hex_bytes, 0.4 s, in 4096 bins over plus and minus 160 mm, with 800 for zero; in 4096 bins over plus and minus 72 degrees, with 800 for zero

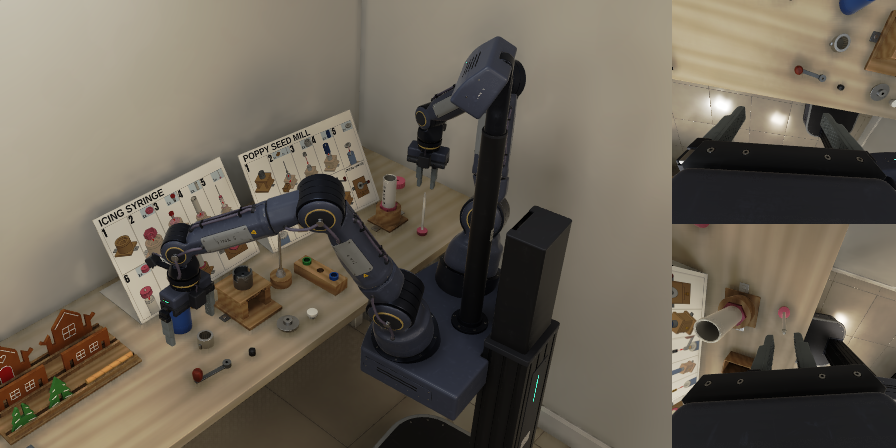R 266 1341 2026, 0 100 1, 92 0 -39, 28. L -314 1280 1365, 0 100 0, 60 0 80, 110. Base. Camera 2322, 0 59 81, 100 -1 0

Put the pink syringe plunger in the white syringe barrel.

7FA80096F7F97F37FDBE3800800800800800800000800800800
